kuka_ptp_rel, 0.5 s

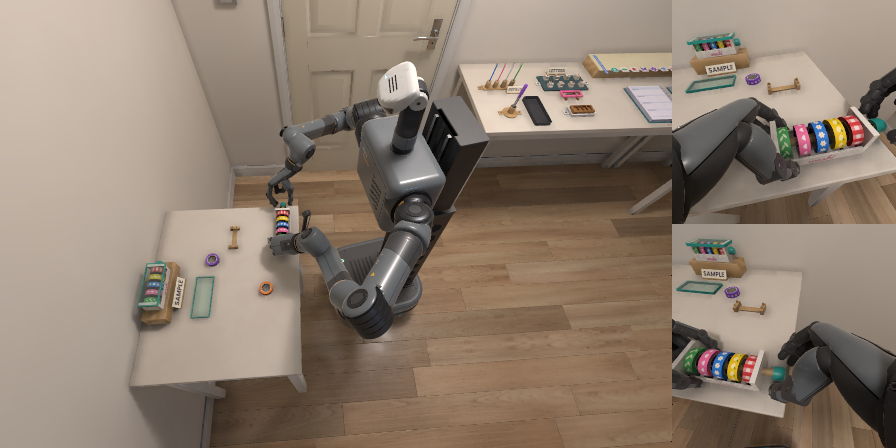R joints -11 47 0 139 -136 75 -112, 404 -134 39, 3 56 -83, 92 -34 -19, 40, tips 17 19 124, 26 75 125, 6 75 124, -13 40 67. L joints 89 68 -122 137 5 -39 143, 433 13 17, -8 -49 -87, -100 6 6, 28, tips 16 -16 123, 26 -76 125, 6 -45 63, -14 -42 56. Torso joints 607. Base. Camera 439 606 1105, -16 -48 -86, -96 27 3

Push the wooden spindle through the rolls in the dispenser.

R: PTP_REL {A1 20.84, A2 2.64, A3 -13.75, A4 -1.59, A5 -5.85, A6 23.24, A7 8.73}
R: GRIP(39.8)
L: PTP_REL {A1 0.18, A2 0.08, A3 -0.02, A4 0.14, A5 0.17, A6 -0.02, A7 -0.07}
L: GRIP(12.9)
SET_torso({t1 -1.0})
